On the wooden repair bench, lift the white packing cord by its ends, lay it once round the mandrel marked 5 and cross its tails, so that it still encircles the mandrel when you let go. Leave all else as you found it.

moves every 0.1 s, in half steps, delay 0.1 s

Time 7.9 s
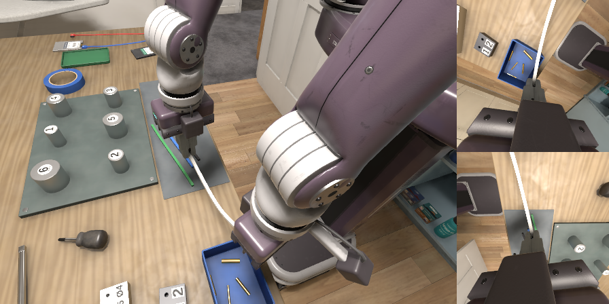C549 R480596334500600500414500449004e515487366 L513595285500600500578500562004e545477299

R501498502
hold
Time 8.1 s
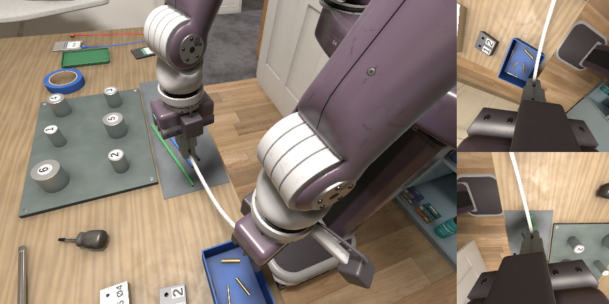C549 R480596334500600500414500449004e515487366 L513595285500600500578500562004e545477299

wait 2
L501498502
R501500504 L501498504
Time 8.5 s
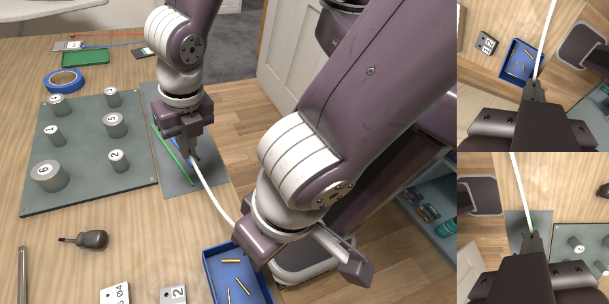C549 R480596334500600500414500449004e515487366 L513595285500600500578500562004e545477299

hold
hold
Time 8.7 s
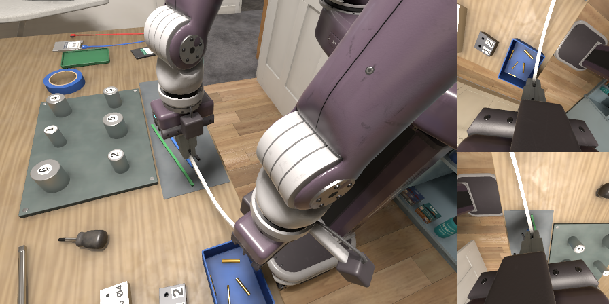C549 R480596334500600500414500449004e515487366 L513595286500600500578500562004e545477299

hold
hold
B504496498
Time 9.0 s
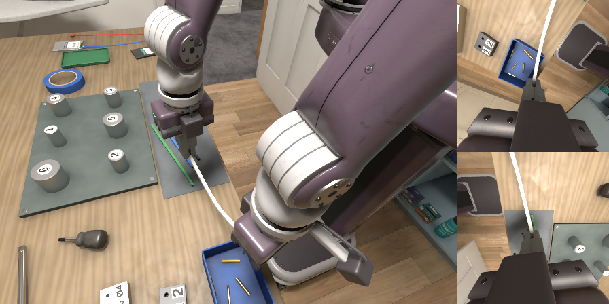C549 R480596334500600500414500449004e515487366 L513595286500600500578500562004e545477299

B512489494
R497498503 B521480489
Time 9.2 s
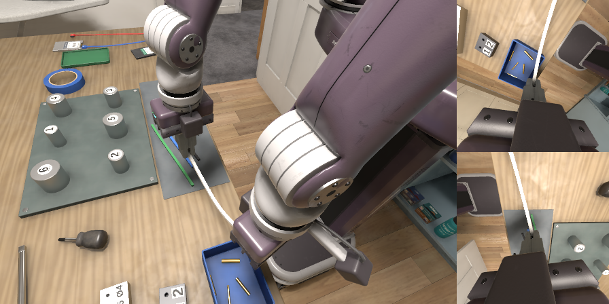C549 R479596335500600500414500449004e515487366 L512595286500600500579500562004e544477300

B529473485
B536466482
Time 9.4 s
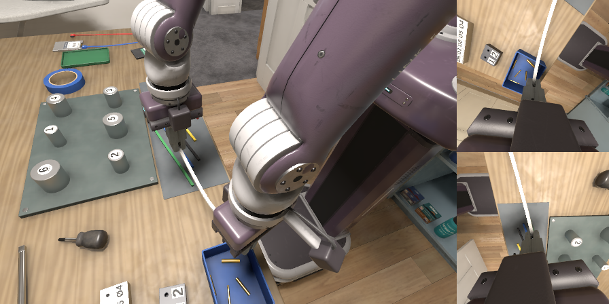C549 R472595339499600500413500451004e509487370 L504595290499600500580501560004e538478303

B541461479
B545457476
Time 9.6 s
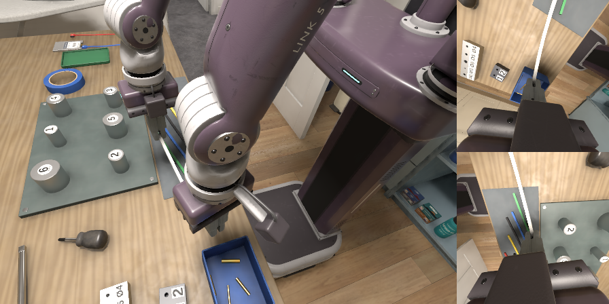C549 R460596348500600500412500453004e500487376 L491595298500600500581500558004e526478308

B548454475
B549453475
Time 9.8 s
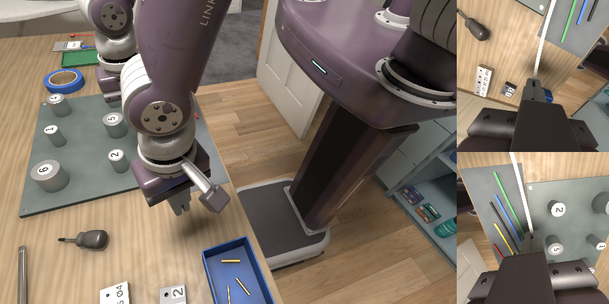C549 R443596360500600500410500457004e482487389 L472595309500600500584500554004e505477320

B548453475
B546456476
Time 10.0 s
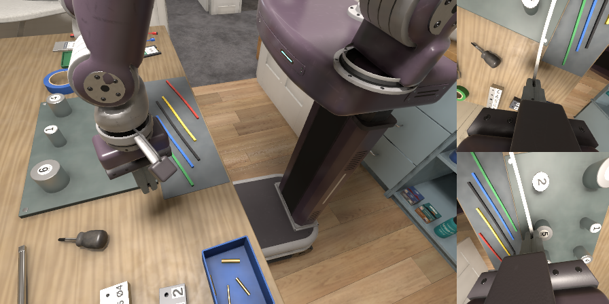C549 R433596369500600500408500460004e475487394 L460595317500600500585500552004e497477324

B542460478
B537465481
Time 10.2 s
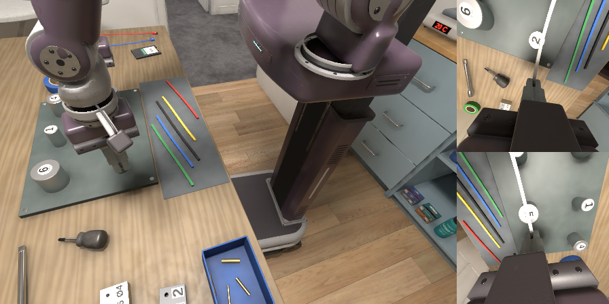C549 R420596380500600500407500463004e464487403 L446595327500600499587500549004e483477333

B530471484
B522479488
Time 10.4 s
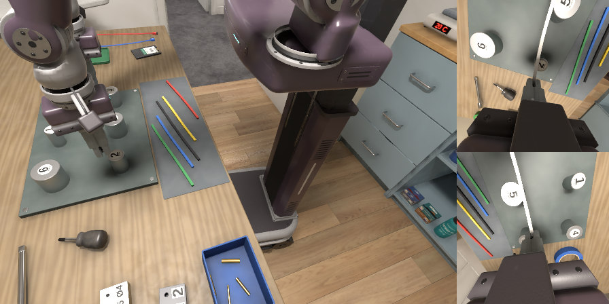C549 R411596389500600500406500466004e454487411 L435595335500600499588500547004e471477341

B514487493
hold
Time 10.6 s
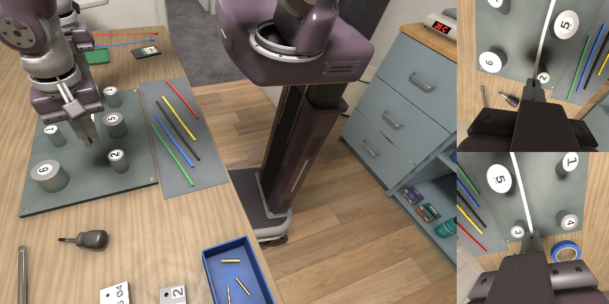C549 R405596395500600500406500467004e447487418 L428595341500600499589500545004e463477347

hold
hold
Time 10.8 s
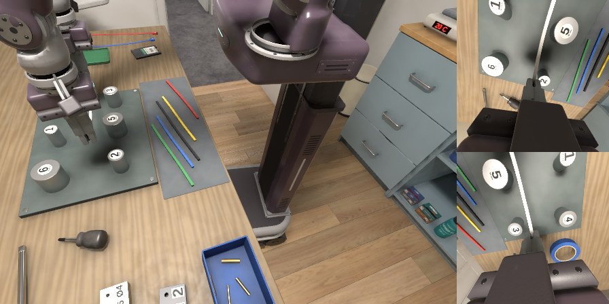C549 R405596395500600500405500467004e447487418 L429595340500600499589500545004e462477347

hold
hold
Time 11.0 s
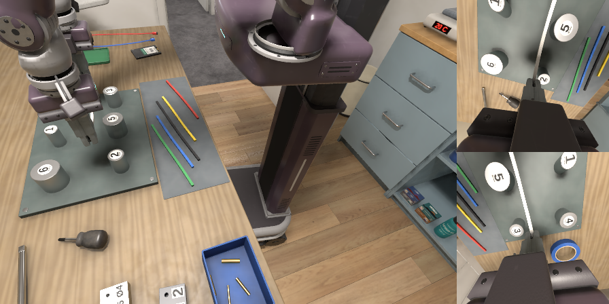C549 R406596394500600500406500467004e447487418 L429595340500600500589500545004e462477347

R497500503500502500500
hold
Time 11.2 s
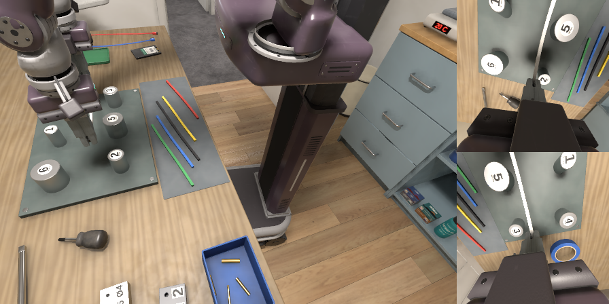C549 R405596394500600500405500467004e447487418 L429595340500600500589500545004e462477347

R504498501
hold
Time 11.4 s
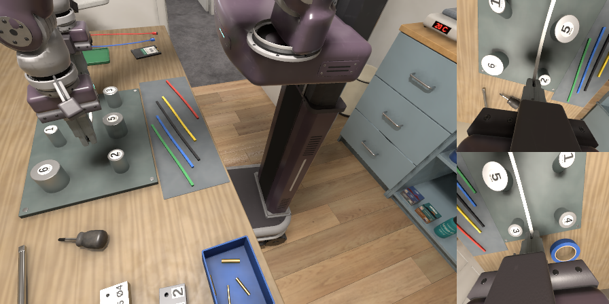C549 R405596394500600500405500468004e447487418 L429595340500600500589500545004e462477347

hold
hold
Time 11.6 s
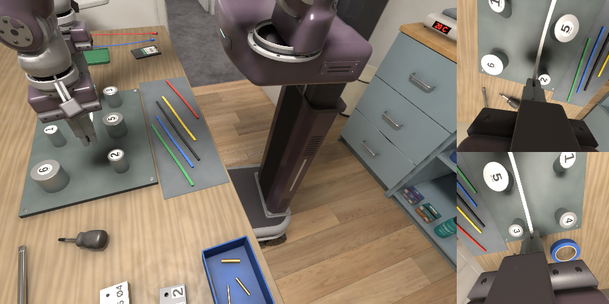C549 R406596394500600500405500468004e447487418 L429595340500600500589500545004e462477347

hold
R502498501500502500500 L501498502500498500500
R507502496498508499500 L500502506502492501500
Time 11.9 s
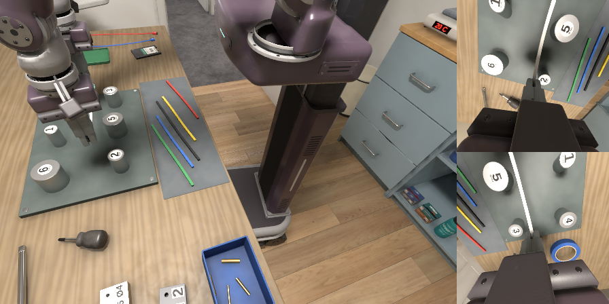C549 R405596394500600500405500469004e447487418 L429595340500600500589500546004e462477347

R511508489496516499500 L499508512502482501500
R518514480496528499500 L499514520504468499500
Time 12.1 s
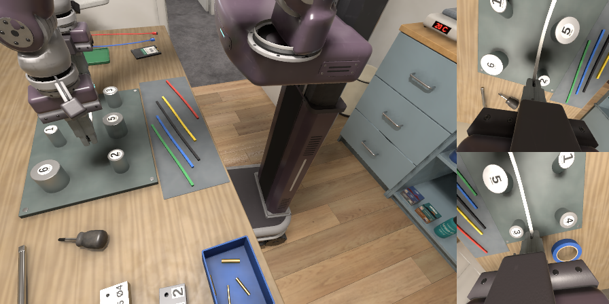C549 R407597393500600499403500474004e447488417 L428596341500600501586500551004e462478347

R522520473495536497500 L497520526507458498500
R524522473493540496500 L497522528507452498500
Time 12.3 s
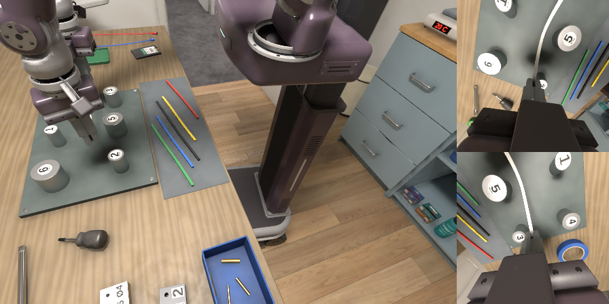C549 R409599390501600498401501487004e447489416 L428598344501600503577498563004e460480348

R525524478493542496500 L497522526507452498500
R527522482493542496500 L505522528507452498500
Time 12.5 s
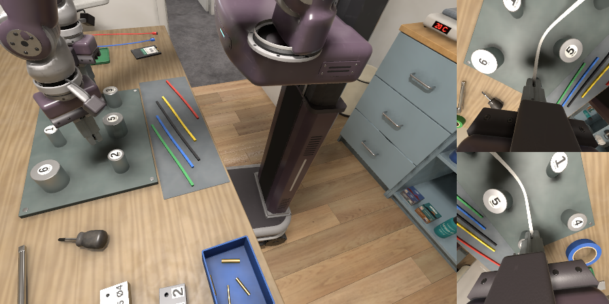C549 R411602387502600495400502502004e448491415 L427601346501600505565495576004e459482349

R532524488493542494500 L513522530507452498500
R531524492495542495500 L519524532505452497500
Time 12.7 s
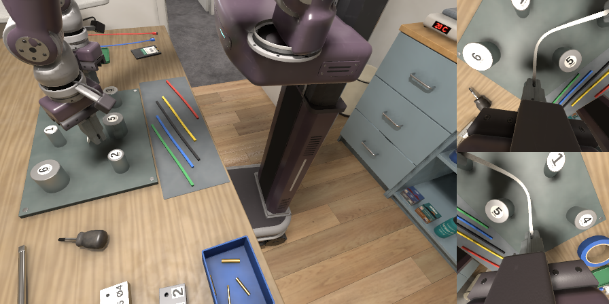C549 R413604386503600493401503514004e448491414 L428603349501600507554494584004e458483349

R530524496495540495500 L523524531505454495500
R528520497495532495500 L520518526505464495500
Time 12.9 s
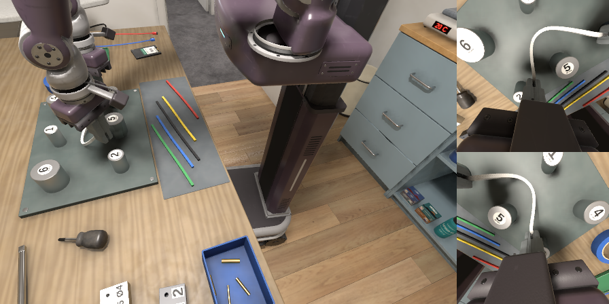C549 R417607385504600491406506532004e448493413 L431607352501600510534491593004e457486351

R521514499497522495500 L516512519505474497500
R511506499499512498500 L510506511502486499500
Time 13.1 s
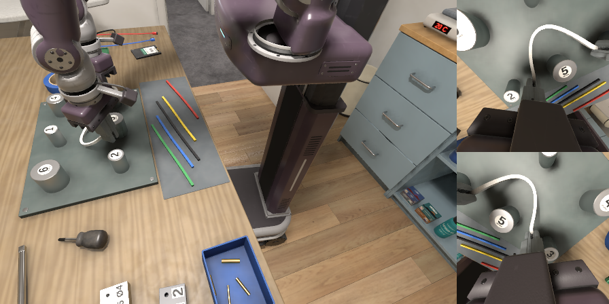C549 R419609384504599489408508539004e448493413 L432608354501599511527489596004e457486351

L505500503
hold
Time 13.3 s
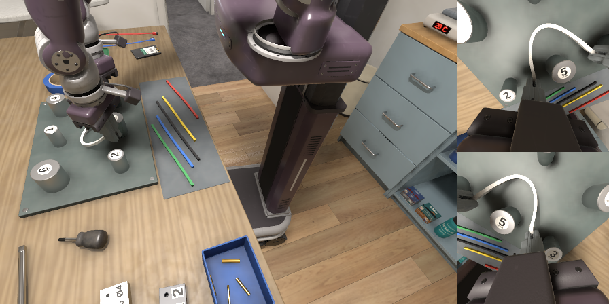C549 R419609384505599489410509542004e448494413 L433608355501599512522488597004e457487351

hold
R505498503501504498500 L508498502501496498500
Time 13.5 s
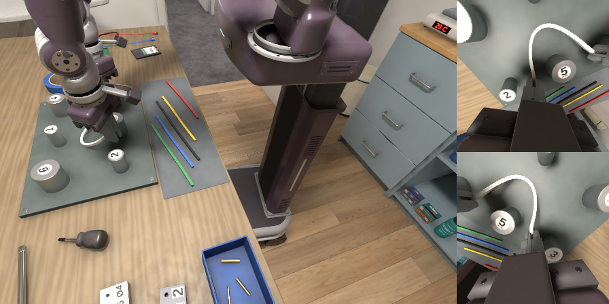C549 R419609384505599489410509542004e448494413 L433608355501599512523488597004e457487351

R509496504501508496500 L517496505502492494500
R515496506500514494500 L527496509504484491500
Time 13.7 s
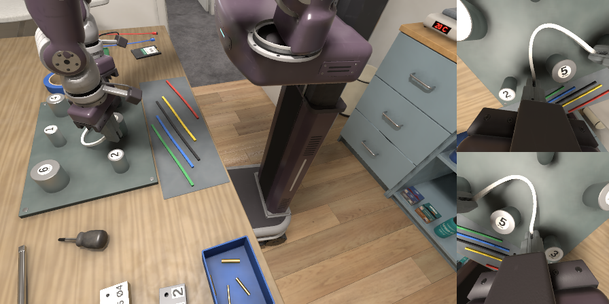C549 R420609385506599489411510545004e448493413 L434608355503599512520487597004e457486351

R520498509500518492500 L535494515506476485500
R524500511500520492500 L538496520507472481500
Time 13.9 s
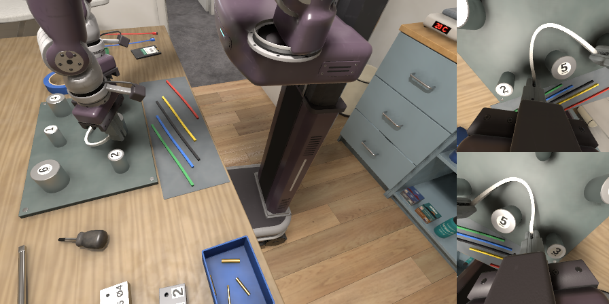C549 R422609385508599489415513550004e449493413 L438608356506599515510484598004e458486351

R522500510500518492500 L537496526505468481500
R520500511498514491500 L531496531505466481500
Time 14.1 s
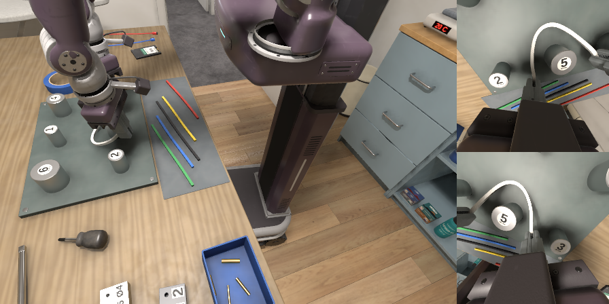C549 R424609386509599488418514555004e449493413 L440608358510598517501483598004e457486351

R520502511496508493500 L526498534503466482500
R517504513495502497500 L520500534503466482500
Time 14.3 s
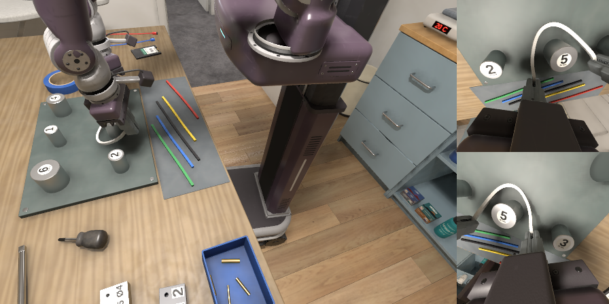C549 R426609387512598487421517558004e448492414 L443607361515597520488482598004e457486352

R513506512492500498500 L514500535502464484500
R511506511490496499500 L507498535502464484500
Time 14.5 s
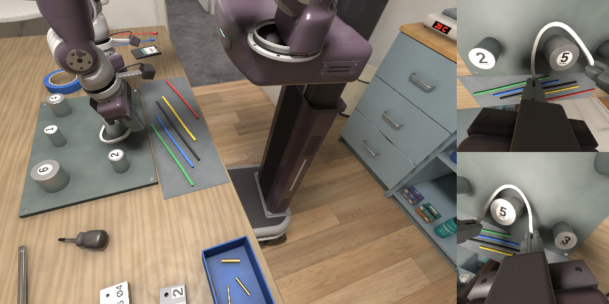C549 R428610388513598484421520558004e448492416 L445608366519595523471483594004e456487354

R513506512489492501500 L503500534502462486500
R511508511489490503500 L500502533500462485500
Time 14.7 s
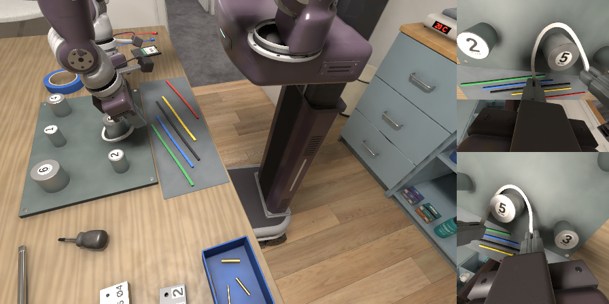C549 R429611389513597480420522555004e448493417 L446608369521594526457485589004e455488355

R510508509489488503500 L496502532500464485500
R507508506487488503500 L492502531500464485500
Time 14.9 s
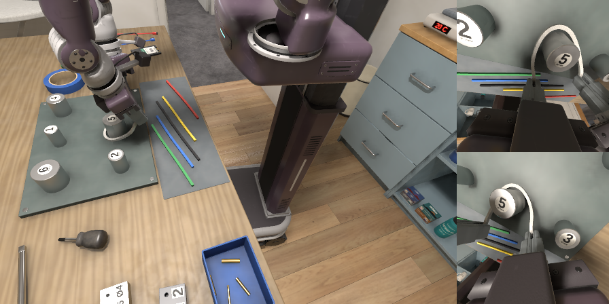C549 R430612390513596477417523551004e448494419 L445608373522593529444488582004e454489357

R505508505486488505500 L490502528500464485500
R505508505486486507500 L487502526500464485500
